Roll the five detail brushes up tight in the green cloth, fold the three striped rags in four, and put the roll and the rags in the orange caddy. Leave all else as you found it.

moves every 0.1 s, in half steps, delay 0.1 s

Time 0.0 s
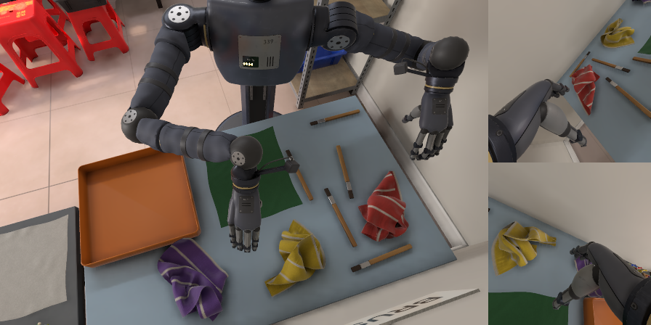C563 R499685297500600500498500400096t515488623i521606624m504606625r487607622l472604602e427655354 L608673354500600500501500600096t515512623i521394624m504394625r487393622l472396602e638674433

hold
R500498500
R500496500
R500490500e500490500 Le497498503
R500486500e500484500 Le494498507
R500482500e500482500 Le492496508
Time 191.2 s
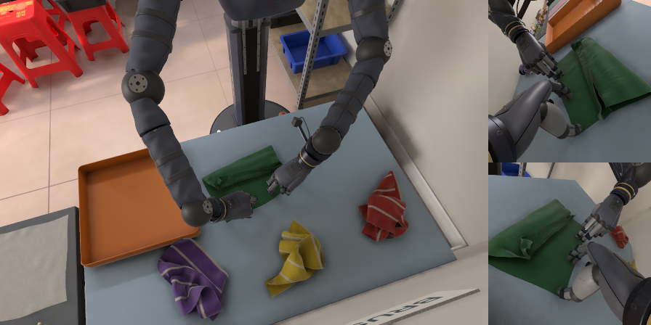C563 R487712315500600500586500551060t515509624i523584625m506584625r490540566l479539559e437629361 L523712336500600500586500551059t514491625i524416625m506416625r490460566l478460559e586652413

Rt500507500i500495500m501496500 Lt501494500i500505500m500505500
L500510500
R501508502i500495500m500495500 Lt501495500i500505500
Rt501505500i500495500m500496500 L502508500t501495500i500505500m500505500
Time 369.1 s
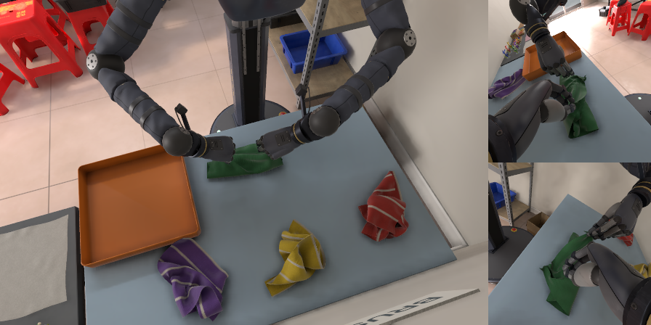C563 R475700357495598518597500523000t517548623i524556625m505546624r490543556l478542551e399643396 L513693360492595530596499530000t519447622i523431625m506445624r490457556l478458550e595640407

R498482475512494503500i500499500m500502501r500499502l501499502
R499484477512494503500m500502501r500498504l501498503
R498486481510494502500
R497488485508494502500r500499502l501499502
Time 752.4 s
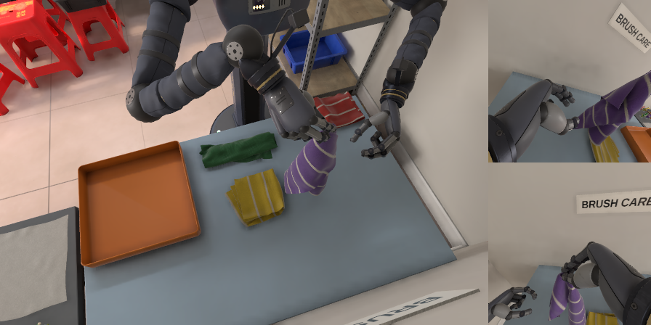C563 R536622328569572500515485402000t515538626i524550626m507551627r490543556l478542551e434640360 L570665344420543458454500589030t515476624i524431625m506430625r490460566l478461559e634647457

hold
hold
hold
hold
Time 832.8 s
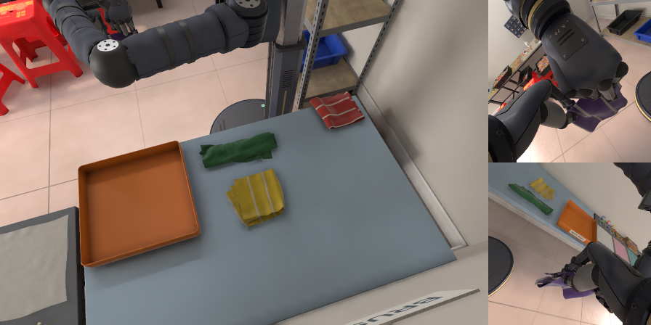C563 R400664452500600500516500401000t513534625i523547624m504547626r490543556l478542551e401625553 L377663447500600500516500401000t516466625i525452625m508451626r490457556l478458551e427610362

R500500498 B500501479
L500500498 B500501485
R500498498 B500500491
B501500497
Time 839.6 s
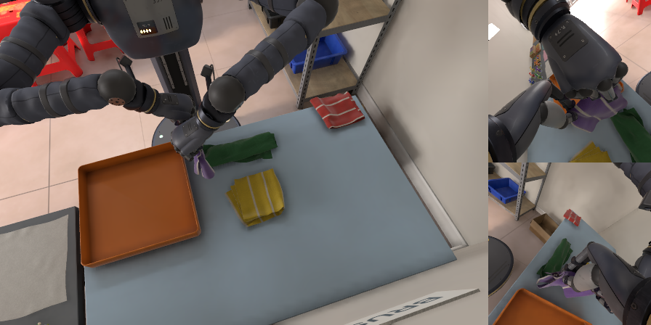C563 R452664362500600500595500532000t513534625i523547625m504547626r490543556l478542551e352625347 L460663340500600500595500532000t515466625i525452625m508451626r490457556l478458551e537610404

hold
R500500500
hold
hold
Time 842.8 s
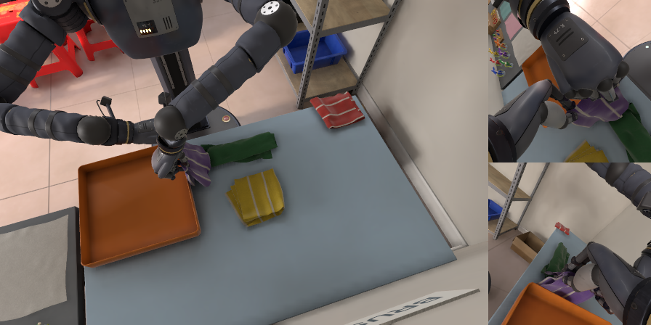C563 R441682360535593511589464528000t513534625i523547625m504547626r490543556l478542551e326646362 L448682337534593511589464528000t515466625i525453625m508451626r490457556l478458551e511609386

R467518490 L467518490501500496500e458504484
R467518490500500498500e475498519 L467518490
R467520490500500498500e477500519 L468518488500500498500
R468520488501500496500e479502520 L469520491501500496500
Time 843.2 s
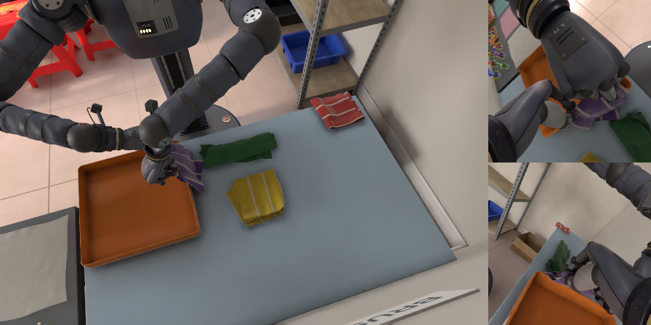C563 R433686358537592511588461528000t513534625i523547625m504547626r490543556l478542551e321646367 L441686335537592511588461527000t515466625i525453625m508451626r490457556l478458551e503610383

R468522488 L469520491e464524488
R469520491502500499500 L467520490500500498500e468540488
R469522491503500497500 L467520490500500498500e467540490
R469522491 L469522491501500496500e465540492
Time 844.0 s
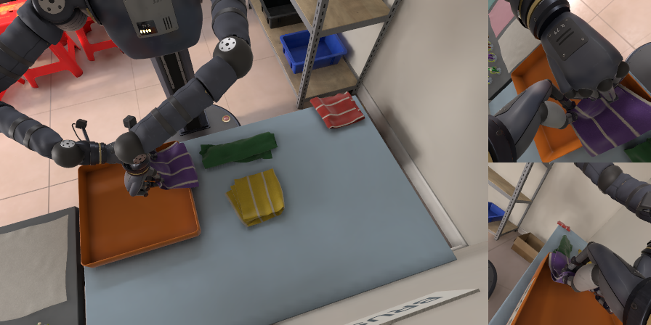C563 R420695354541590513586456527000t513534625i523547625m504547626r490543556l478542551e313647375 L427695331541590513586457527000t515466625i525453625m508451626r490457556l478458551e487625379

R473526492 L471524491499502496500e456536502
R473526492501500496500 L471526491501500496500e450538503
R471526491501500496500 L473526492501500496500e450534505
R471526493501500496500 L473526492501500496500e449530509
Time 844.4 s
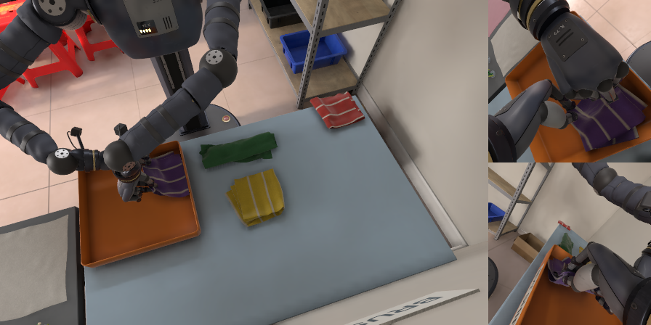C563 R414701351544589514585454526000t513534625i523547625m504547626r490543556l478542551e311648378 L421701329544589514585454526000t515466625i525453625m508451626r490457556l478458551e477633380

R475524492501500496500 L481518494
R479522493 L492508498
R488514497
R496506499
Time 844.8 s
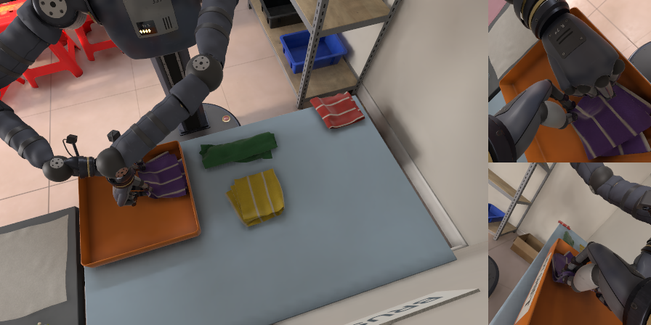C563 R408706350547587514583451526000t513534625i523547625m504547626r490543556l478542551e310650380 L417705328546588514584452526000t515466625i525453625m508451626r490457556l478458551e469638381

hold
hold
R501496502 L502496500
R505490503500500502500 L506490501500500502500
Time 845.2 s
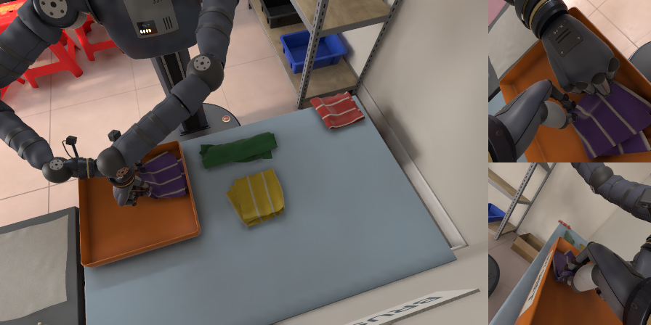C563 R408707350546587514583452526000t513534625i523547624m504547626r490543556l478542551e310650380 L417705328545588514584452526000t515466625i525453625m508451626r490457556l478458551e469638381

R512482503499498504500 L510484500499498504500
R515476506498498508500 L514478503499498506500
R519468506498498510500 L518470504496498509500
R523460507497498512500 L521464507495498511500
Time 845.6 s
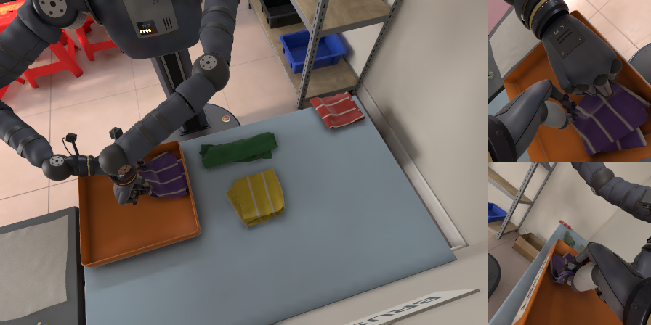C563 R410703350544589514585454527000t513534625i523547624m504547626r490543556l478542551e310649379 L419702328543589514585455527000t515466625i525453625m508451626r490457556l478458551e475636380

R527456508497498512500 L523462507497498512500
R527456508495498511500 L523462507497498512500
R525456508495498511500 L523458505495498511500
R525456508495500511500 L523458505496500509500
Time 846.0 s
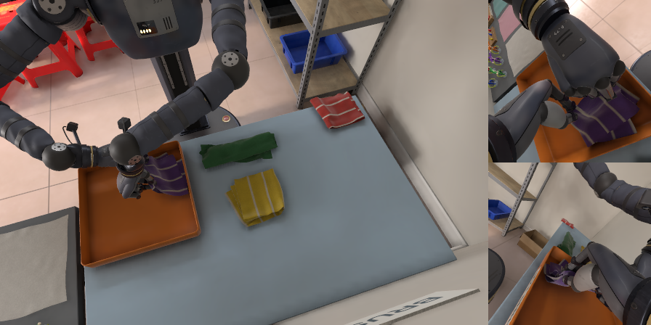C563 R415695352535593512588463530000t513534625i523547625m504547626r490543556l478542551e311645376 L423694329535593511588463530000t515466625i525453625m508451626r490457556l478458551e487634380

R525456506494502509500 L523456505496500509500
R525456506494502509500 L523456505496500509500
R525456506494502509500e516478475 L521454505493502511500e541480509
R526456504494502509500 L522454503493504511500
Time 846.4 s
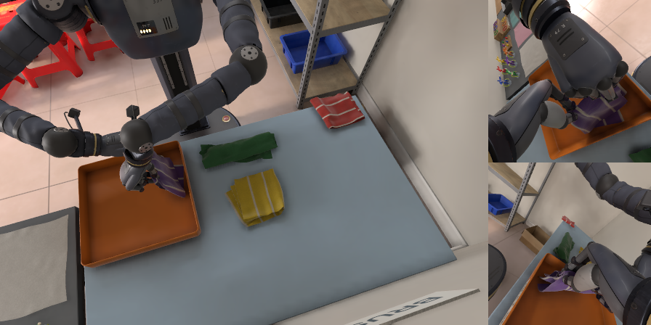C563 R420685353528596508591471531000t513534625i523547625m504547626r490543556l478542551e314642372 L428684330528596508590471531000t515466625i525453625m508451626r490457556l478458551e498632382

R526456504494502509500 L524454503494504509500
R528460504492502508500 L526456504494502509500
R529464499490502508500 L529460500492502506500
R532468495488502506500 L530464497489502504500
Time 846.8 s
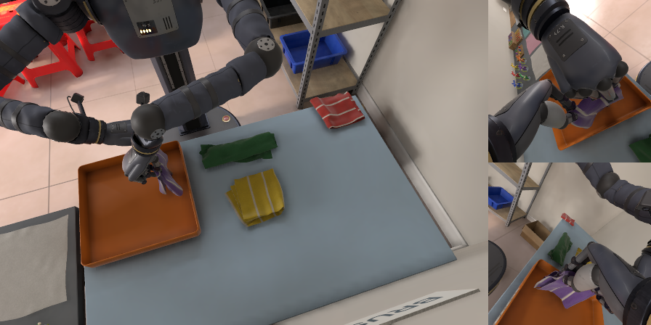C563 R425676353522598502593479530000t513534625i523547625m504547626r490543556l478542551e318638366 L432675331521598502593479531000t515466625i525453625m508451626r490457556l478458551e507628384

R535474492487502503500 L532466493487502503500
R535480490485502501500 L535468490487502503500
R538482486485502501500 L538470488485500501500
R540484485484502500500 L540472489484500500500
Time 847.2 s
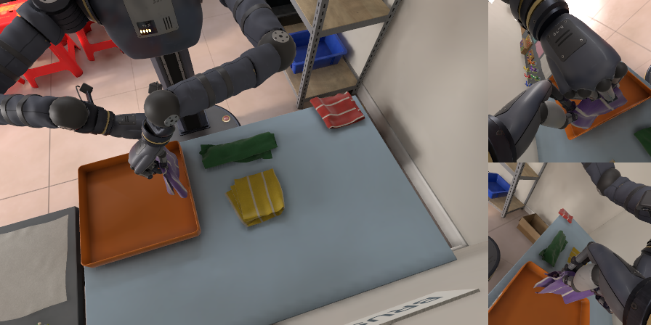C563 R432670351519598493594484531000t513534625i523547625m504547626r490543556l478542551e325636360 L439667329518598492594485531000t515466625i525453625m508451626r490457556l478458551e515626387

R540484485482502500500 L540472489484502500500
R540484485484500498500 L540474487484502498500e531486517
R539486484484500498500 L538474486484500498500e529482517
R539486484482502500500e536486479 L538472488484502500500
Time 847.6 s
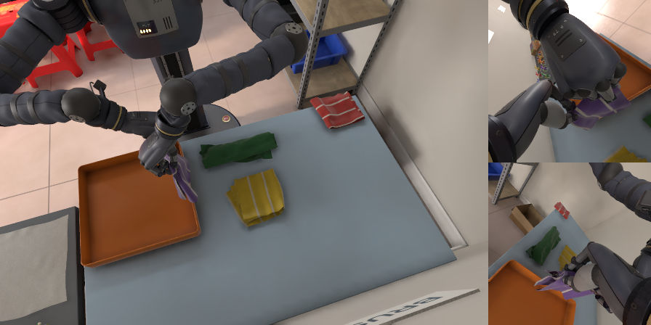C563 R441667347518596481594488532000t513534625i523547625m504547626r490543556l478542551e333635355 L448661326518596480594489532000t515466625i525453625m508451626r490457556l478458551e522624391

R540486485482502500500 L540472489484502500500
R540484485484502500500 L540472487484500500500
R539488484484502500500 L538476486484500498500
R539488480482500498500 L536476486482502498500
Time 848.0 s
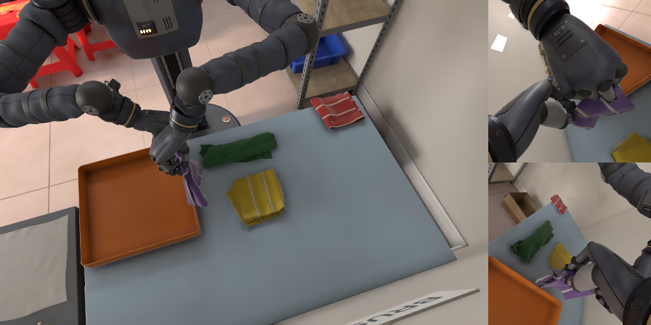C563 R450664343518593469595493532000t513534625i523547625m504547626r490543556l478542551e341632351 L457655322518593468594493532000t514466625i525453625m508451626r490457556l478458551e529622395

R537492480480502497500 L536478486480502497500
R538494478478502497500 L538480486480502497500
R540496478479502495500 L536482486478502497500
R538496476477502495500 L536482486478502497500
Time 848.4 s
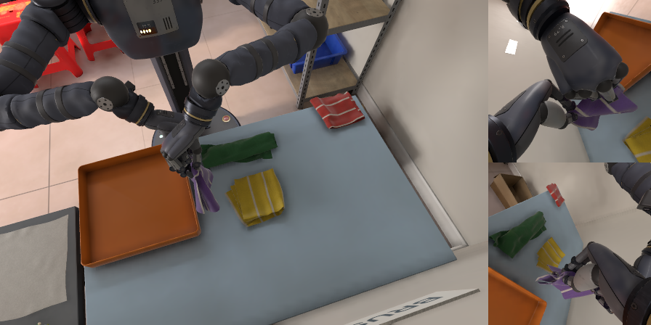C563 R458662338519587455595496531000t513534625i523547624m504547626r490543556l478542551e349632348 L465650318519587455595496532000t514466625i525453625m508451626r490457556l478458551e534622400

R536498476476502497500 L534484485479502495500
R536498478478502497500 L532484485479502495500
R534500479481502496500 L529486488480502497500
R529500482482500496500 L527488490484502498500
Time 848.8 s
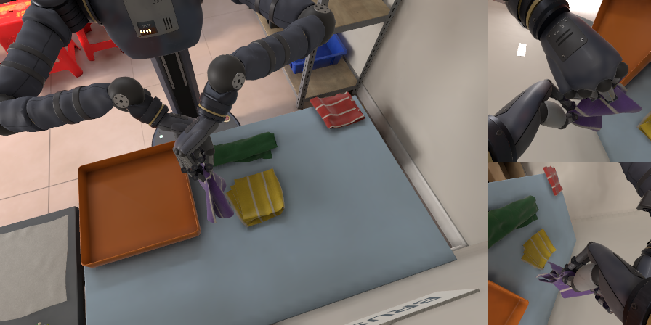C563 R467661332520578441595499530000t513534625i523547624m504547626r490543556l478542551e356633346 L472646315521578441595498531000t514466625i525453625m508451626r490457556l478458551e539623405

R520500486488500497500 L518492492488500497500
R512500491492500498500 L512494494490500498500
L505496497
R502500500498500500500
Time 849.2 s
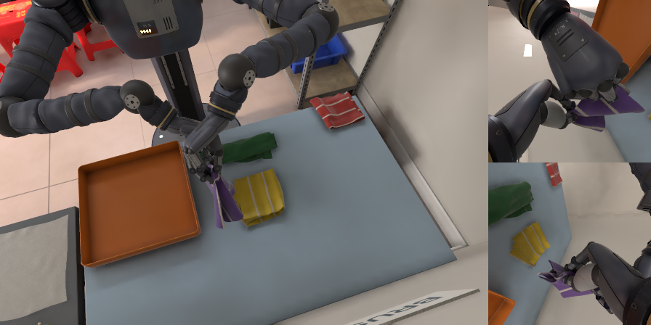C563 R472661329521572434595499530000t513534625i523547624m504547626r490543556l478542551e360634346 L477644312521571433595500530000t514466625i525453625m508451626r490457556l478458551e541624408

hold
R500500500
hold
hold
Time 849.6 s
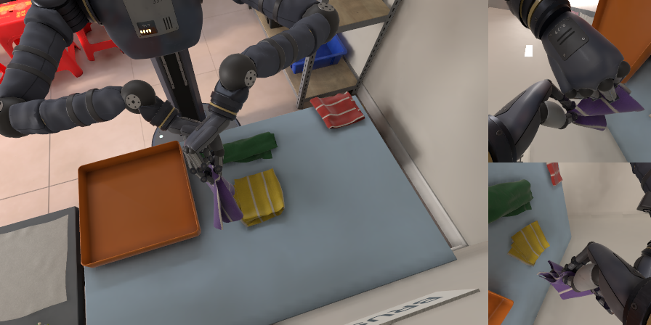C563 R472661329522571433595500530000t513534625i523547624m504547626r490543556l478542551e361634346 L477643312521571433595500530000t514466625i525453625m508451626r490457556l478458551e541624408

hold
hold
hold
hold
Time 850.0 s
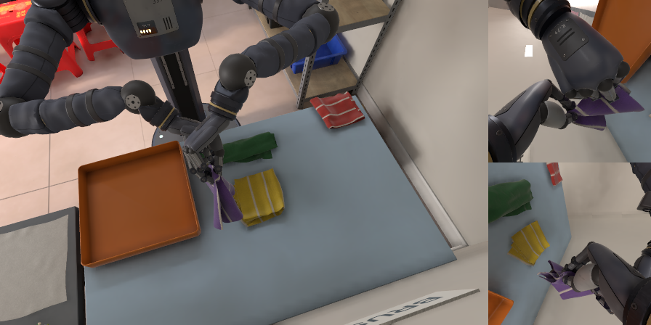C563 R472661328522571433595500530000t513534625i523547624m504547626r490543556l478542551e360634346 L477643312521571433595500530000t514466625i525453625m508451626r490457556l478458551e541624408

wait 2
Rt504515495i499498499m501495496r500500501
Rt503504498i502511503m501508499r500500503l500499501
Rt502492499i502518502m501515499r500498507l501498505
Rt502488500i501520501m501521500r500498508l501498508
Ri500517499m501517500
Rr500499503
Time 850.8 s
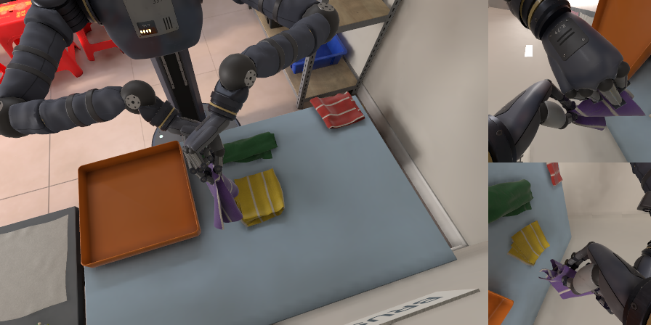C563 R472661328522571433595500530016t515530624i524561627m506561625r490541562l479540556e360634346 L477643312521571433595500530000t514466625i525453625m508451626r490457556l478458551e541624408

Rt500498500i500504499m500503500r500500502
hold
hold
hold
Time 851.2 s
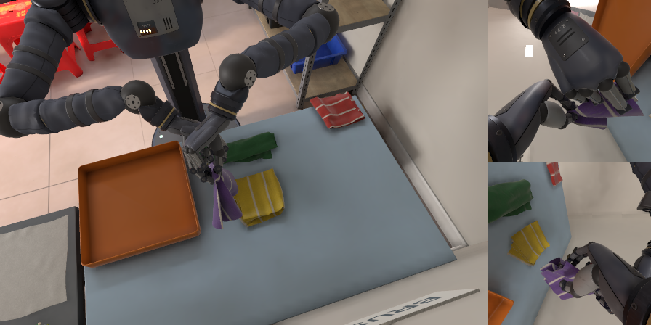C563 R472661328522571433595500530032t515523624i524570625m506571625r490540566l479539559e360634346 L477643312521571433595500530000t514466625i525453625m508451626r490457556l478458551e541624408

hold
hold
hold
hold
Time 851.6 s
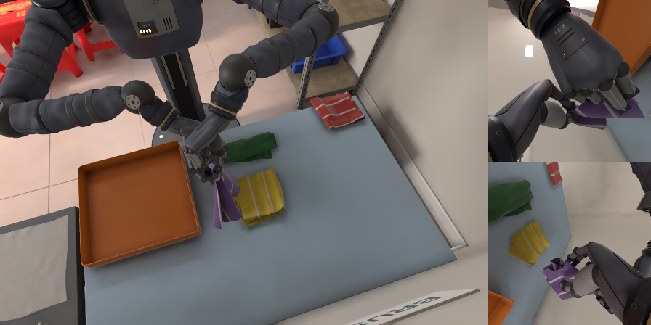C563 R472661328522571433595500530032t515523624i524570625m506570625r490541566l479539559e360634346 L477643312521571433595500530000t514466625i525453625m508451626r490457556l478458551e541624408

hold
hold
hold
hold
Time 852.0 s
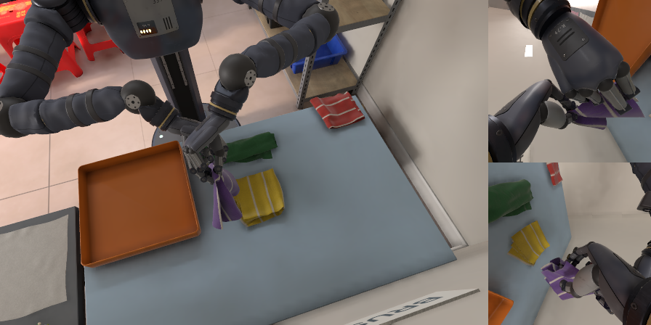C563 R472661328522571433595500530032t515523624i524570625m506570625r490541566l479539559e360634346 L477643312521571433595500530000t514466625i525453625m508451626r490457556l478458551e541624408

hold
hold
hold
R500500502498502500500t500503500i500497500m500497500
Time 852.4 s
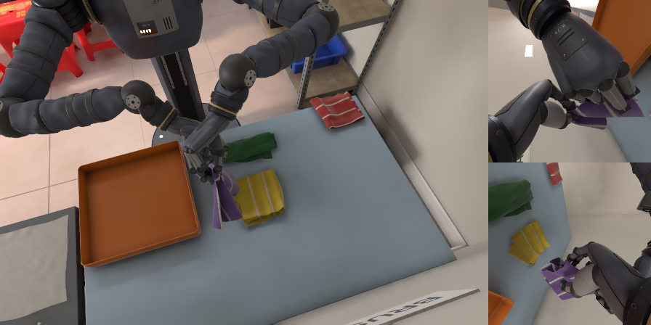C563 R472661328522571433595500530032t515523624i524570625m506570625r490541566l479539559e360634346 L477643312521571433595500530000t514466625i525453625m508451626r490457556l478458551e541624408

R499500506496502499500t500505499i500499500m500498500r500500499 L500498500
R498500510494500499500t500503500i500498500m500497500r500499500 L502496499
R495500511492502498500t500504500 L503496497
R495502513490504498500t501508498i499496499m500497499r500500498l500500498 L503494497
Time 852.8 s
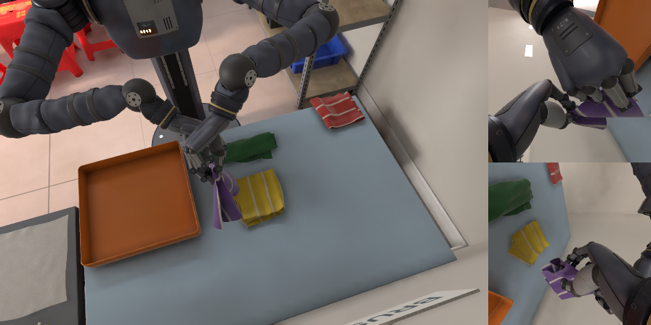C563 R472660330522569431595500530026t515527624i524569625m506568625r490540566l479539559e360635346 L477643312521571433595500530000t514466625i525453625m508451626r490457556l478458551e541624408

R496502518488504497500t500501500i500499500m500499500r500501500l500499500 L501492496
R496502519484504496500t500497500m500501500l500500501 L503490495
R497502520482504496500r500500501 L503490495
R498502518481504496500t500497501 L503486495502500500500
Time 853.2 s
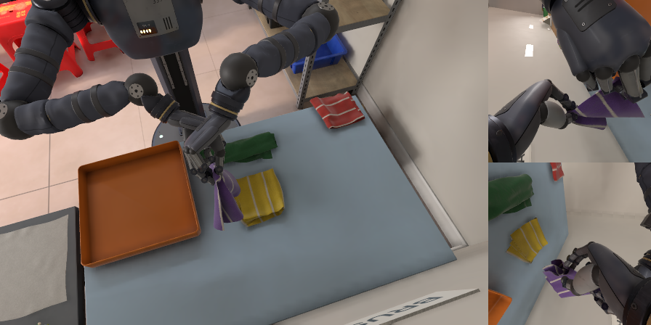C563 R471661333521562424596500527022t515530624i524567625m506566625r490541566l479539559e360638347 L478642311521571433595500530000t514466625i525453625m508451626r490457556l478458551e541623407

R500502516479504495500 L506484493
R503500513477504495500 L506482493502500500500
R506500510479506495500e516518504 L505480495504500501500
R509500506479506495500e518514502 L505478497504500501500
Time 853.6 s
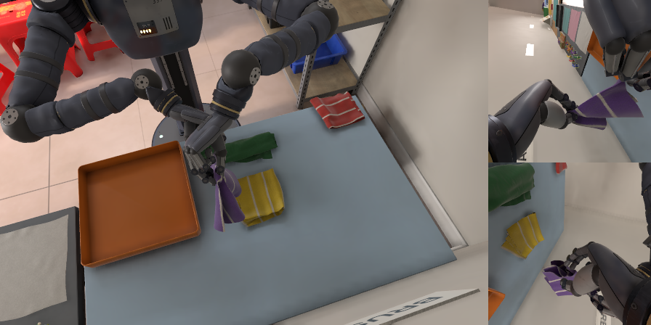C563 R471660336521549415597500524026t515527625i524567625m506568625r490540566l479539560e362643348 L479639310521572434595500530000t514466625i525453625m508451626r490457556l478458551e540622406

R512502503477504495500 L505476497504500501500
R513504499476504497500 L505476497506500501500
R513500497478504497500 L503474497
R513502497478504497500 L503476497504500501500
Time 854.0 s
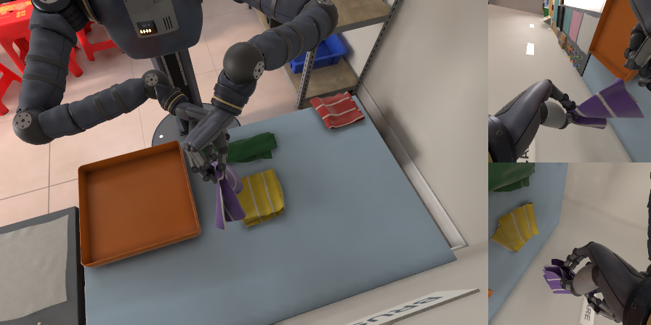C563 R473660336519533407598501520026t515527625i524567625m506568625r490540566l479539560e366647349 L480634309520575436595500530000t514466625i525453625m508451626r490457556l478458551e539619405

R513502497478506497500 L505476497506500501500
R513502499478506497500 L504476499506500501500
R513500497479504495500 L504474499505500503500
R513500497477504495500 L505474497
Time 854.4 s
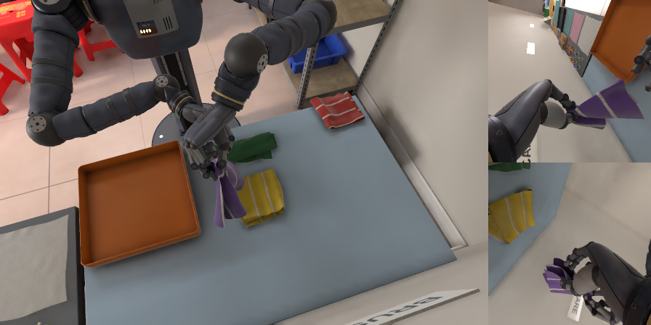C563 R476660335515517403599502516026t515527625i524567625m506568625r490540566l479539560e370651350 L481629308519577439595500530000t514466625i525453625m508451626r490457556l478458551e537616403

R513502497476504497500 L503476497504500501500e491478494
R513502499478504497500 L505478497506500501500
R511502496480504497500 L505476497506500501500
R511500496482504496500e515504506 L502478499504500501500
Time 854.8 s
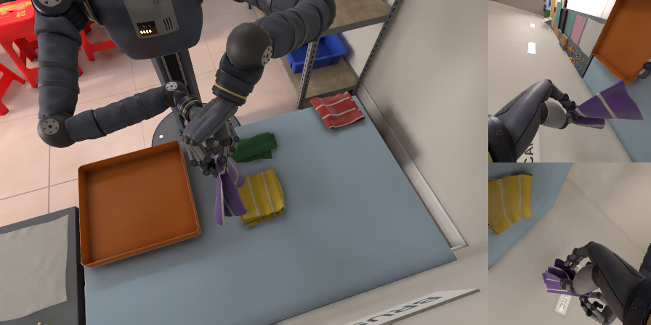C563 R478659334513500401599501513026t515527625i524567625m506568625r490540566l479539560e374655351 L482623308518579442595500530000t514466625i525453625m508451626r490457556l478458551e536612402

R511502498484504496500 L502482499504500501500
R509500498486502497500 L502486499
R506502499488502499500 L502490499502500500500
R504500499492502498500 L502490499
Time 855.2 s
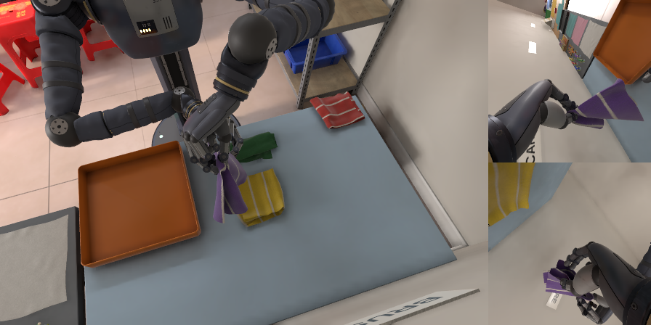C563 R481659334510487401599500510026t515527625i524567625m506568625r490540566l479539560e377657352 L482620307518581444595500530000t514466625i525453625m508451626r490457556l478458551e534610401

R502500499494502499500 L500492498
hold
hold
R500500500
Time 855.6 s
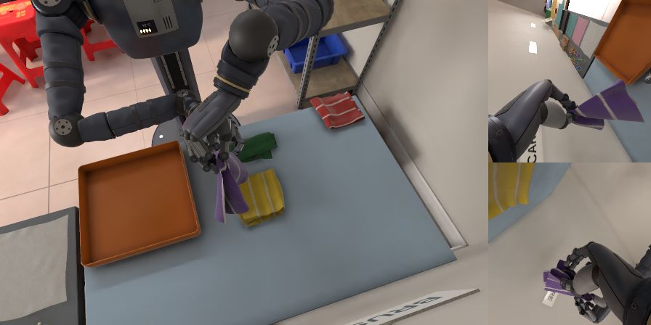C563 R481659333509483402600500509026t515527625i524567625m506568625r490540566l479539560e378657353 L482618307517582445595500530000t514466625i525453625m508451626r490457556l478458551e533609401

hold
hold
hold
hold
